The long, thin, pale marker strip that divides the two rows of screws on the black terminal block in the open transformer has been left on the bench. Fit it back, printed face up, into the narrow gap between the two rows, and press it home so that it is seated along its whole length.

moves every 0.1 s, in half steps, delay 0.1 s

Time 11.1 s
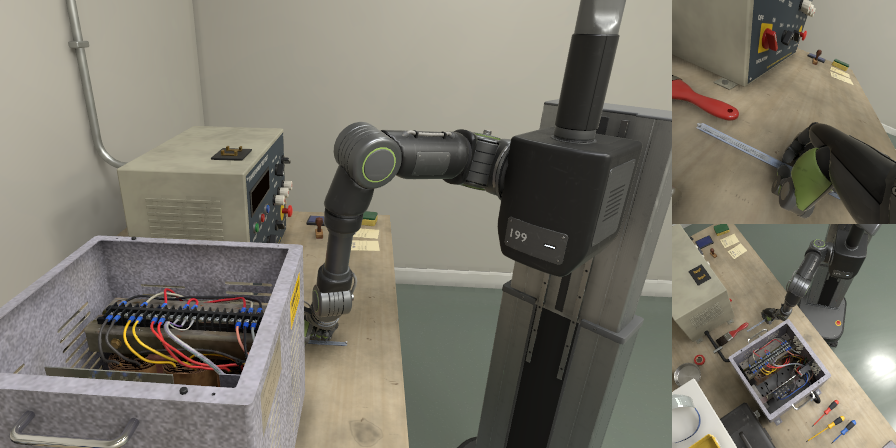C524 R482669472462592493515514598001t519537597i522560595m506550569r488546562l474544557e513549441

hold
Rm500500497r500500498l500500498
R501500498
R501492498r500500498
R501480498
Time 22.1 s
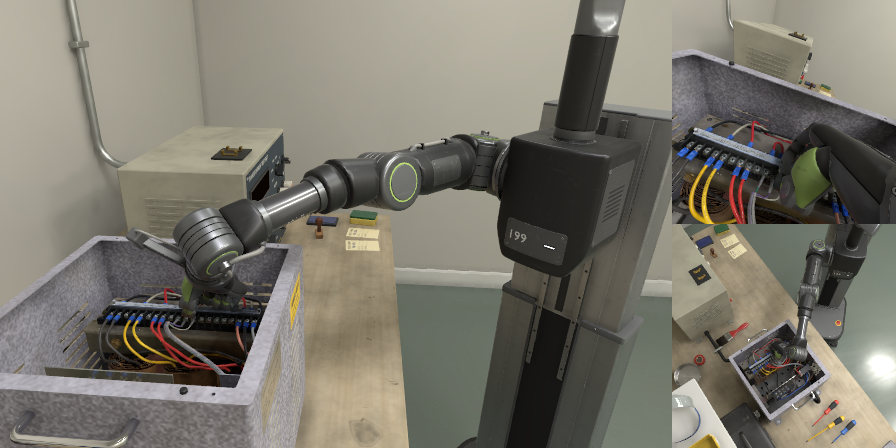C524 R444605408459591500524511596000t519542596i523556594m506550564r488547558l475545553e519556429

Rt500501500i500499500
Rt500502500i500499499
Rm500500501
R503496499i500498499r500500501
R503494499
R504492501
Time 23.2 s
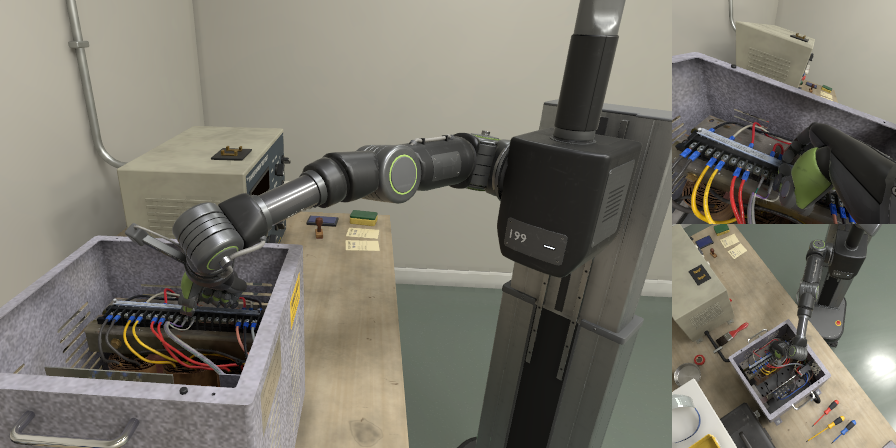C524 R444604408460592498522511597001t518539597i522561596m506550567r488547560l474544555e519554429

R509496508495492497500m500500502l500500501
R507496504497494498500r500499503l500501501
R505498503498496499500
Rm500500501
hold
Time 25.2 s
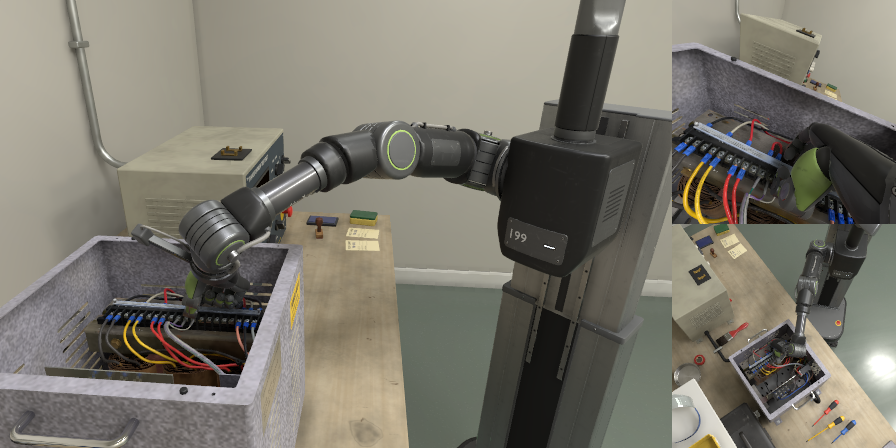C524 R445605409462592494519514597006t519536597i521566597m507550571r488546564l474544558e518545433

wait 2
Rt500503501i501496500
hold
Ri501495499
Rt499503500i500495499
Rt499503500i500495498
Rt500499500i500499500
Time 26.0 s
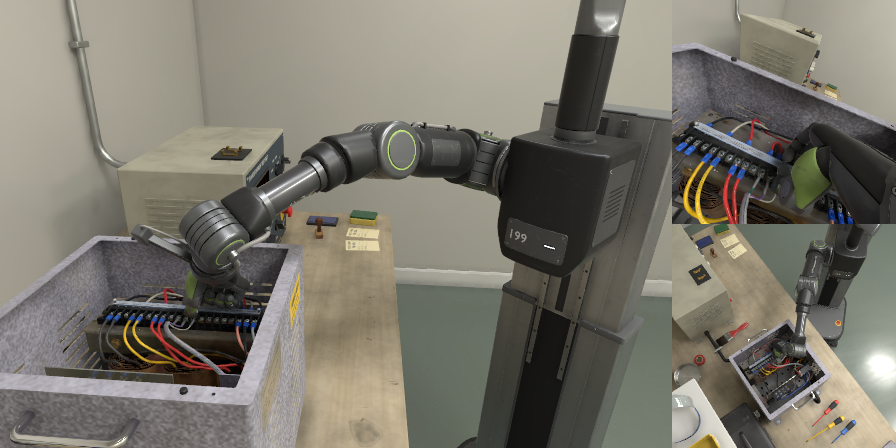C524 R445605409462592494519514597001t519538597i522561597m507550571r488546564l474544558e518545433

Rt500501498i500498498m500500499r500500498l500500499
Rt500502498m500499497l500500498
Rt500503499i501497499r500500497
Rm500500497l500500498
Rm500500497r500500498l500500498
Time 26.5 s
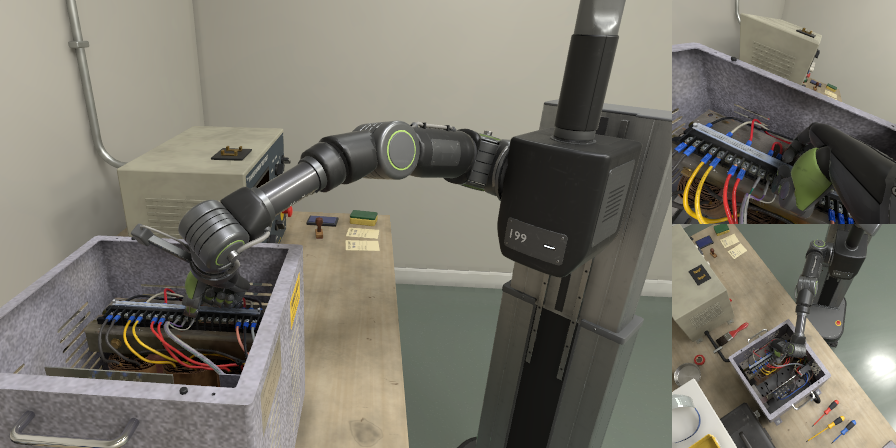C524 R445605409462592494519514597001t519538597i522560596m507549568r488546562l474544557e518545433

Rr500500498
hold
Rm500501498r500500498l500500498
R503498499
R503494499
R501490498
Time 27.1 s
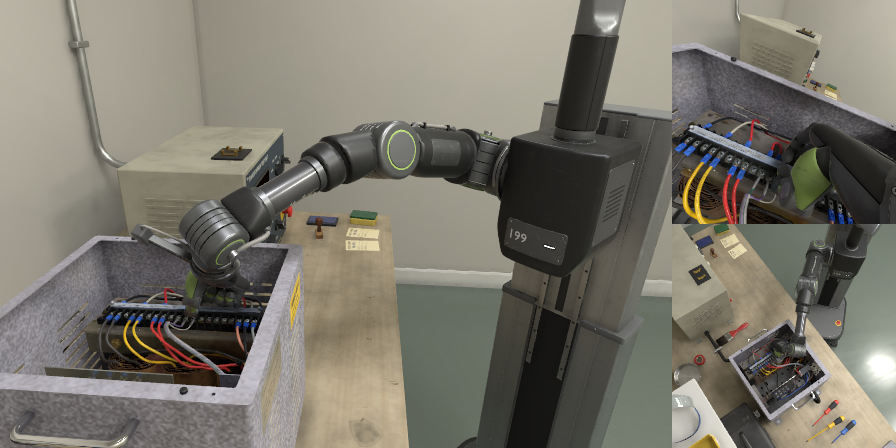C524 R445605409462592494519514597001t519538597i522560596m507550564r488546558l474544553e518545433

R502486497i500498499r500501499l500501500
R502486494500498500500m500500501r500501500
R503486492i500499499
R502492494r500500501l500500501
R502494494
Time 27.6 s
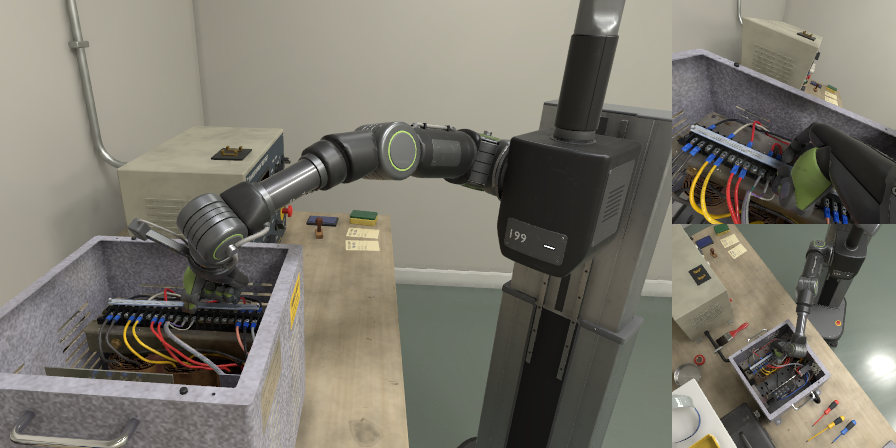C524 R445603408462592494518514597001t519538597i522560596m507550565r488547558l474545553e519546432

hold
hold
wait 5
R503502499
R503508499500502500500
R503512499
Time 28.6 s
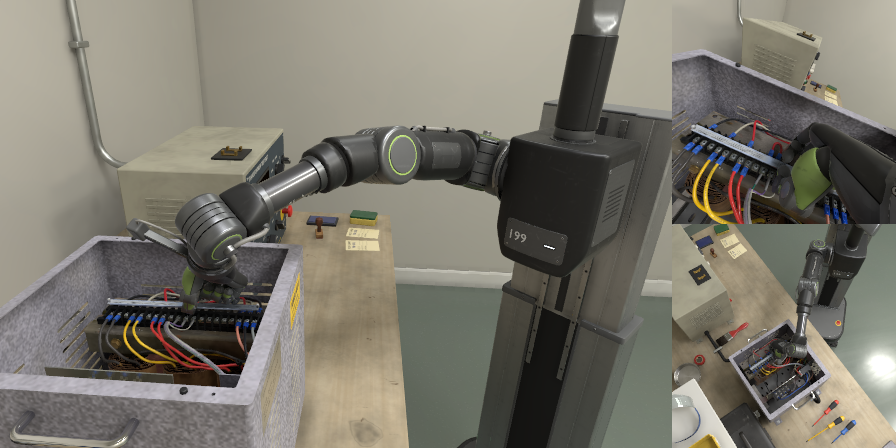C524 R445603408462592494518514597001t519538597i522560596m507550565r488547559l474545554e519547432

R504512501500502500500
R503508502
R502504501
hold
hold
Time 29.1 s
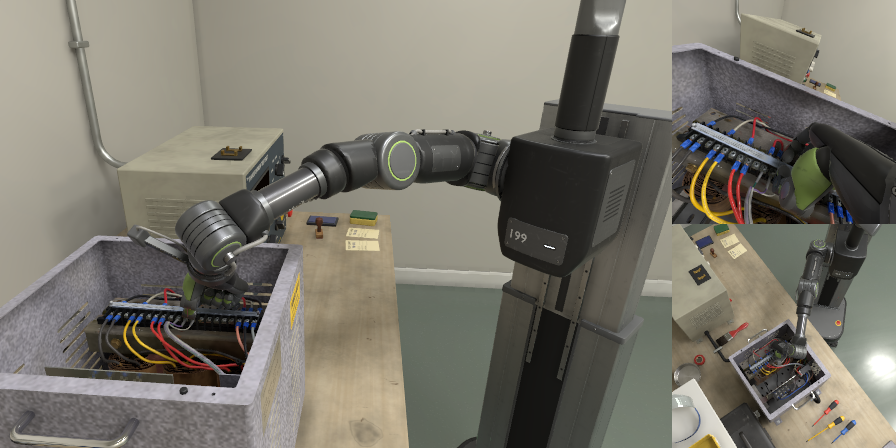C524 R445605408462592494519514597001t519538597i522560596m507550565r488547559l474545554e519549431

hold
Rt501503498
hold
Rr500500499l500500499
Rm500500499
hold
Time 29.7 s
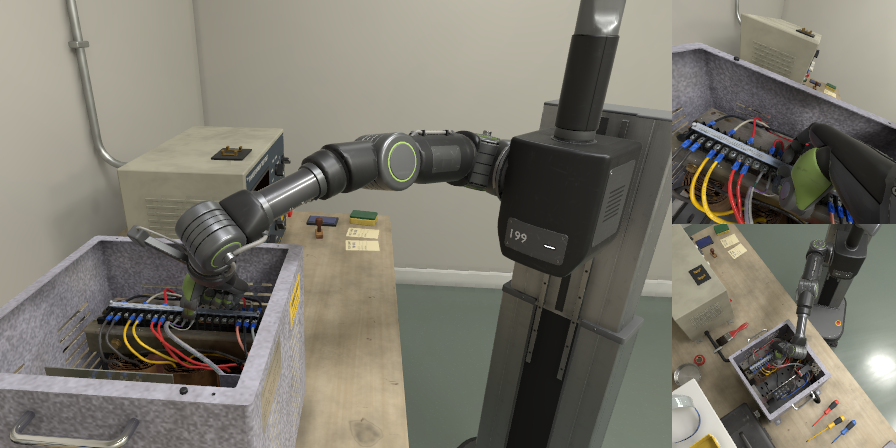C524 R445605408462592494519514597001t519538597i522560596m507550565r488547559l474545554e519549431

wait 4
R503500499
hold
hold
R502498501t500501500i500499500
Rt500499500i500501500
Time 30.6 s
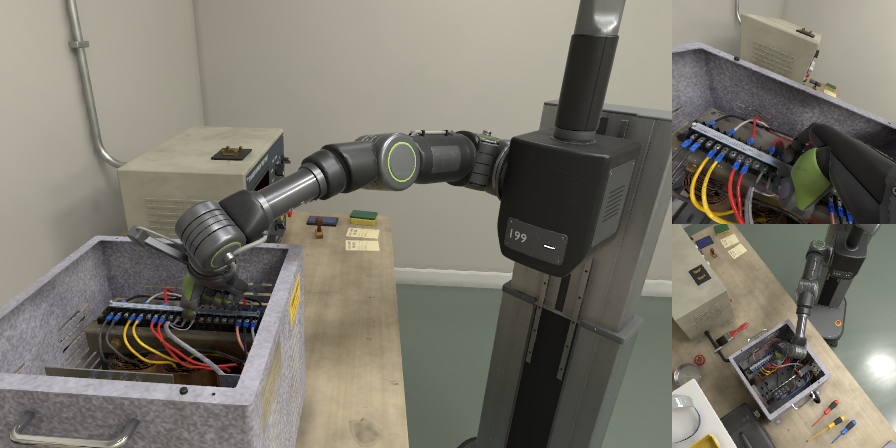C524 R445605407462592494519514597001t519538597i522560596m507550564r488547558l474545553e519550431

Rt500498500
Rt500497500i500502500
Rt500497500i500503501
R504498501i499505501m500500502r500500502l500500501
Rm500500504l500499502
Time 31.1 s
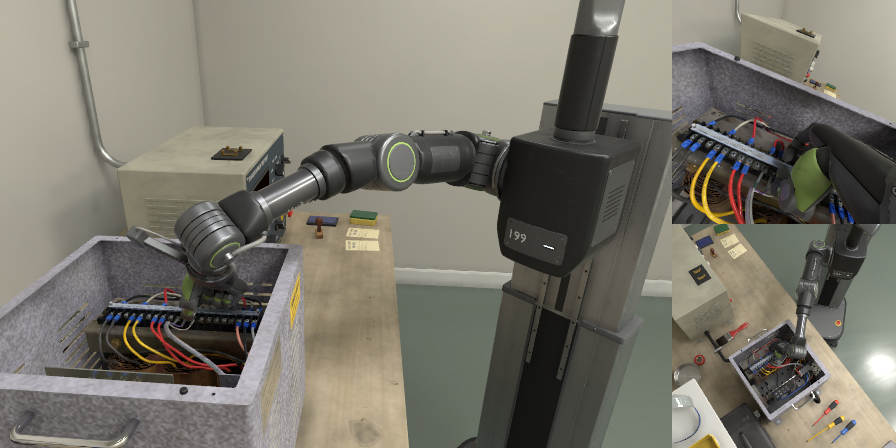C524 R445605408463593494519514597005t519535597i522563596m507550564r488547558l474545553e519550431

Rt500500501m500500505l500499503
Rm500500504r500499504l500499503
Rl500500503
Rm500500502r500500503
R503496499
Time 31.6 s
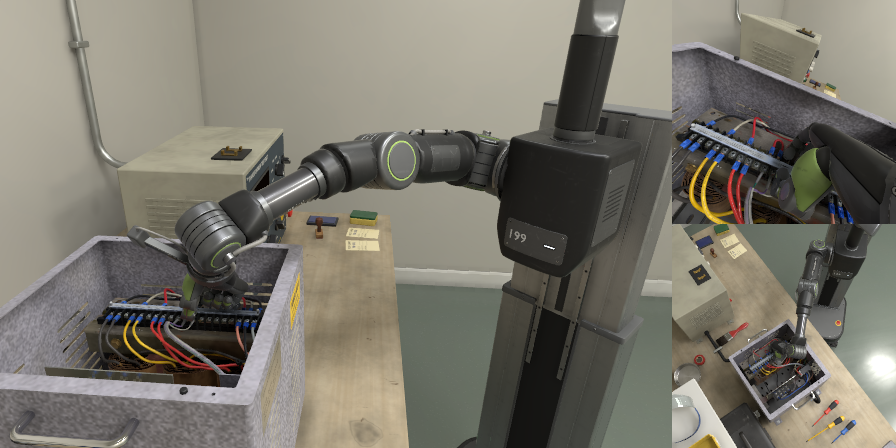C524 R445605408463593494519514597007t519535598i521566597m507550570r488546563l474544557e519549431

R503494499
R503492499
R504490498
R504488498
hold
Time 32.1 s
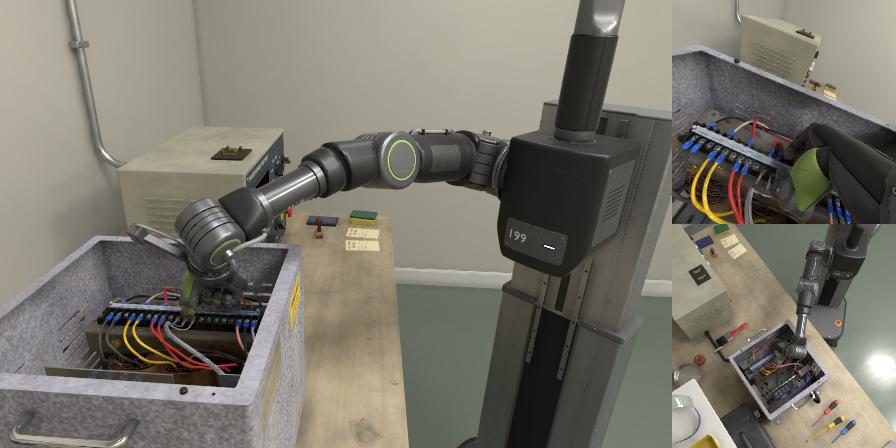C524 R445604407463593494519514597007t519535598i521566597m507550571r488546564l474544558e519549431

hold
R503498499
hold
hold
Rt500504500i500495500
hold
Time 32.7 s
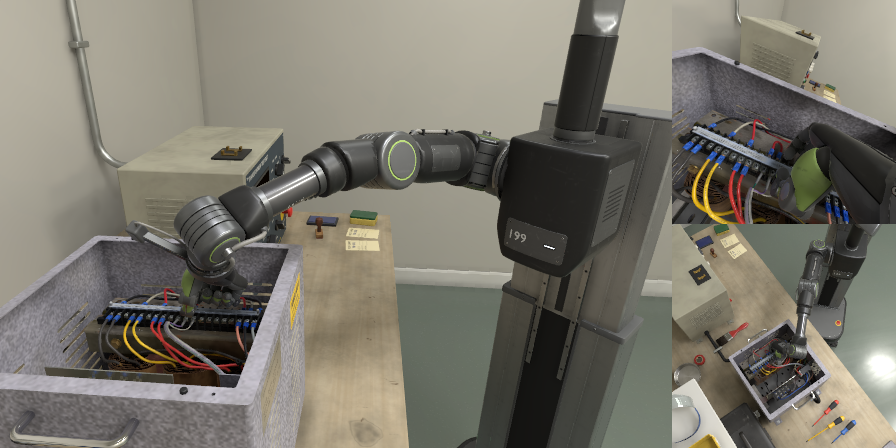C524 R445603407463593494519514597007t519535598i521566597m507550571r488546564l474544558e519549431

Ri501495499
Rt500504500i501495499
Rt500504500i501495499
Rt500504500i501496499
Rt500505499
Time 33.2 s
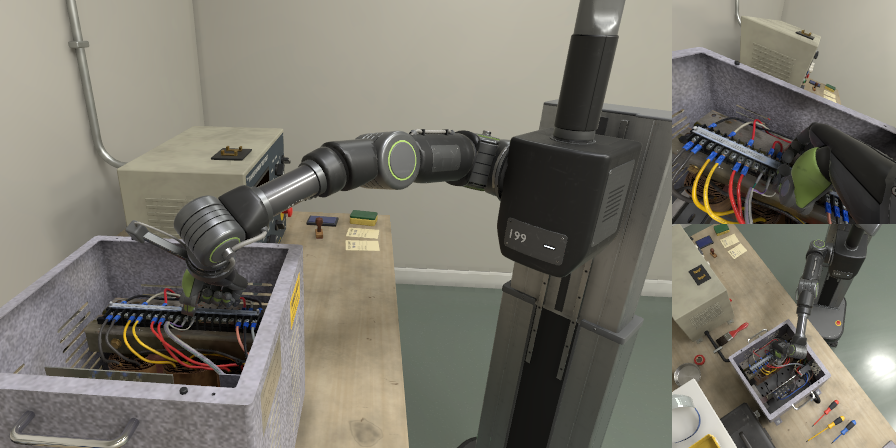C524 R445603407463593494519514597000t519540598i522559596m507550571r488546564l474544558e519549431

Rt500502499i500498499
Rt500503498i500497498m500500498r500500498l500500498
Rm500499497l501500498
Rr500500498
Rm500500497r500500498l500500498
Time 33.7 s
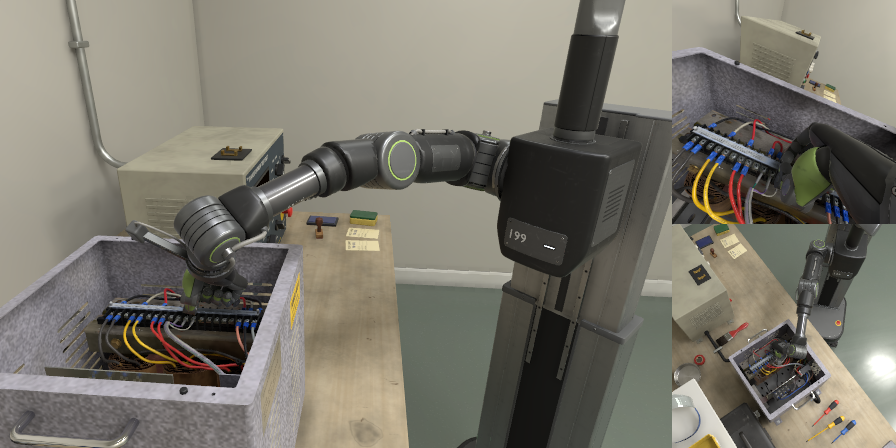C524 R445603407463593494519514597000t518543597i522556595m507550569r488546562l474544556e519549431

R503502499m500500498r500500498
R503506499r500500498
R503508499m500500499
R503506499
R504508501t501503499m500500499r500500499l500501499
R504510501m500500499
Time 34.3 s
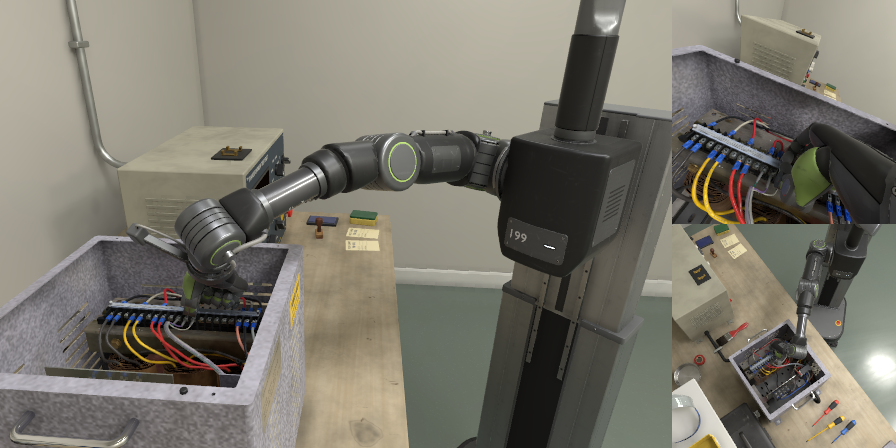C524 R445604407462592494519514597000t518544596i522556595m507550566r488546559l474544554e519550431

R502512501m500500499
R502514501m500500499r500501499
R502518501
R501520503
R502520504
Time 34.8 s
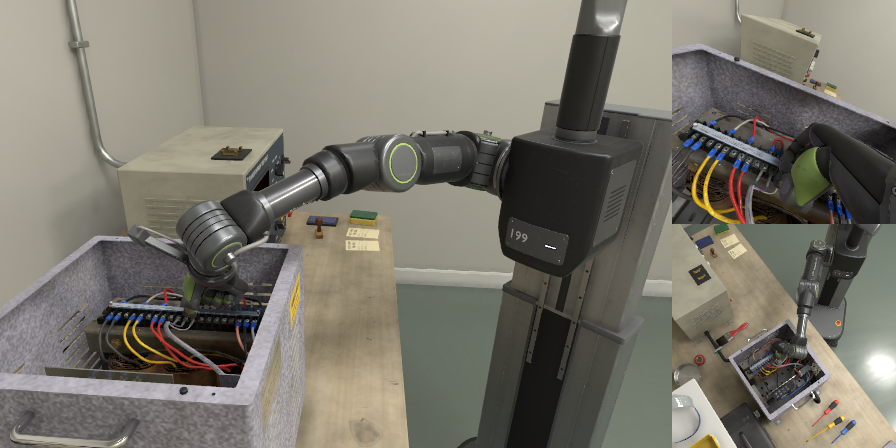C524 R445605407462592494519514597000t520544595i522557595m507550565r488547558l474545554e519550431

R502516504t499502501
R502512504
R501506503
R502502504
R502500504
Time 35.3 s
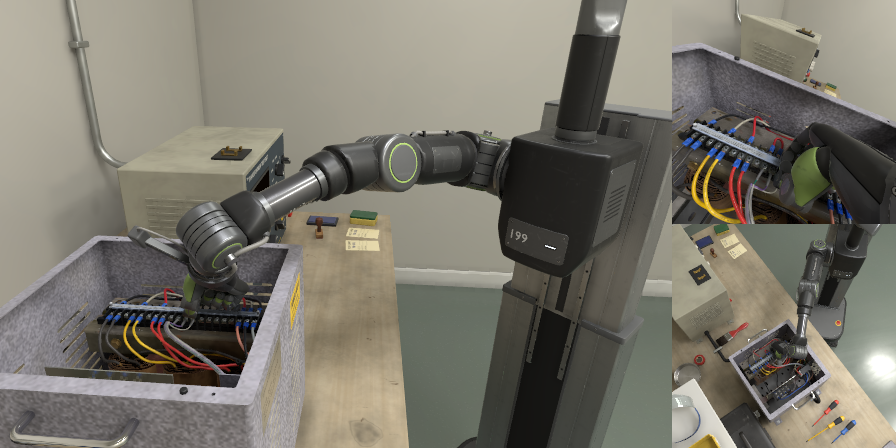C524 R445605407462592494519514597000t520544595i522556595m507550565r488547558l474545554e519550431

hold
hold
R502502501
hold
hold
R502490501
